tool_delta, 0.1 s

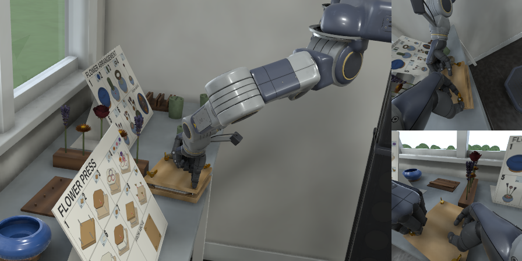R 25 674 1413, -7 82 -57, -99 -1 11, 10, tips 20 28 123, 17 62 123, 7 44 73, -10 41 65, -21 39 58. L 54 667 1308, -1 100 0, 7 0 -100, 8, tips 16 -30 124, 15 -63 126, 6 -43 74, -10 -40 66, -21 -39 60. Base. Camera 730, 3 37 93, 100 -9 0

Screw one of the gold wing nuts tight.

R492498510501498501511t495494501i498510502m500500500r500500499l500500499 L500500499500500519499t499500500i500501500m500499500r500500500l500500500 B500500500
